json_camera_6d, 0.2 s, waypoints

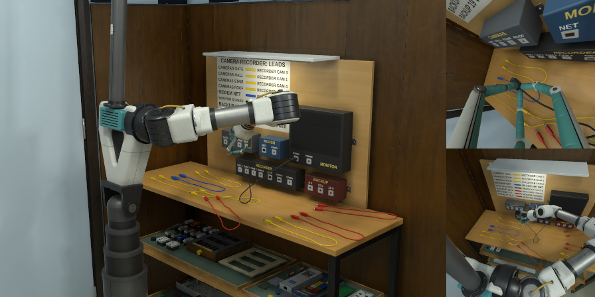R 39 15 2359, -27 54 80, 28 84 -47, 7, tips 0 -14 200, 7 2 198, -7 2 198. Base. Camera 717, -1 -97 -23
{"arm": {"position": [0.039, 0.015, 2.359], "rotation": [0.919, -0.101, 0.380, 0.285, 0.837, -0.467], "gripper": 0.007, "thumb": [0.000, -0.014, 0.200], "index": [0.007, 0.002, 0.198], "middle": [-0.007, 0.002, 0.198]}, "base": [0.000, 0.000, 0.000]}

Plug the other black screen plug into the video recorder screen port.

{"arm": {"position": [0.052, -0.011, 2.329], "rotation": [0.979, -0.054, 0.194, 0.149, 0.844, -0.515], "gripper": 0.000, "thumb": [0.000, -0.014, 0.199], "index": [-0.002, 0.002, 0.195], "middle": [0.002, 0.001, 0.195]}, "base": [0.000, 0.000, 0.000]}
